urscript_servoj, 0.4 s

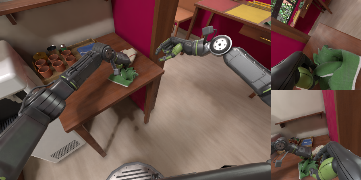R joints 46 57 -40 97 105 -44 19, 538 -181 189, -5 80 -59, 97 18 17, 11, tips 15 28 124, 15 65 126, 7 44 74, -10 40 66, -22 39 60. L joints 64 6 -59 53 57 -55 -35, 654 -14 21, 28 13 -95, -40 92 1, 0, tips 16 -38 124, 17 -52 124, 7 -44 66, -10 -40 59, -21 -41 53. Torso joints 374. Base. Head -8 52. Camera 98 -13 535, 61 -8 -79, -14 -99 0
servoj([0.8080, 0.9936, -0.6899, 1.6929, 1.8387, -0.7661, 0.3395]) # right
rq_move(225) # right
set_thumb([0.015, 0.028, 0.124]) # right
set_index([0.015, 0.065, 0.126]) # right
set_middle([0.007, 0.044, 0.074]) # right
set_ring([-0.010, 0.040, 0.066]) # right
set_little([-0.022, 0.039, 0.060]) # right
servoj([1.1148, 0.0990, -1.0213, 0.9262, 0.9912, -0.9526, -0.6173]) # left
rq_move(255) # left
set_thumb([0.016, -0.038, 0.124]) # left
set_index([0.017, -0.052, 0.124]) # left
set_middle([0.007, -0.044, 0.066]) # left
set_ring([-0.010, -0.040, 0.059]) # left
set_little([-0.021, -0.041, 0.053]) # left
set_torso([0.374])
set_base([0.000, 0.000, 0.0000])
set_head([-0.1403, 0.9078])

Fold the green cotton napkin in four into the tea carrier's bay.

set_ring([-0.010, 0.041, 0.066]) # right
set_little([-0.021, 0.039, 0.060]) # right
servoj([1.1152, 0.1029, -1.0211, 0.9355, 0.9900, -0.9574, -0.6121]) # left
set_thumb([0.016, -0.049, 0.119]) # left
set_index([0.019, -0.042, 0.120]) # left
set_middle([0.007, -0.045, 0.063]) # left
set_ring([-0.011, -0.042, 0.056]) # left
set_little([-0.021, -0.042, 0.051]) # left
set_base([0.000, 0.000, 0.0001])
set_head([-0.1416, 0.9068])
